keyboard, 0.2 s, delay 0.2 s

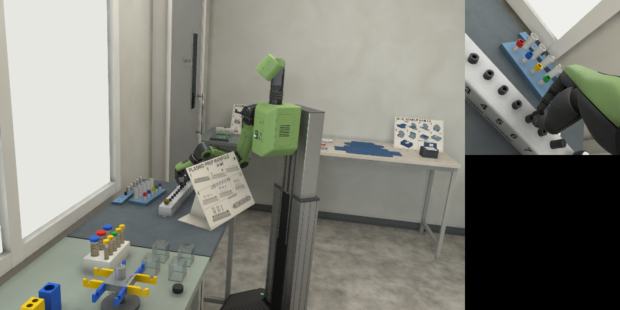R -234 712 2093, -6 98 18, -100 -6 -2, 2, tips 16 34 124, 17 58 125, 7 45 63, -10 43 56. Base. Camera 803, 1 25 97, 100 -6 0

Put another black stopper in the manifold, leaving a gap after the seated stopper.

> f2 q1 x2
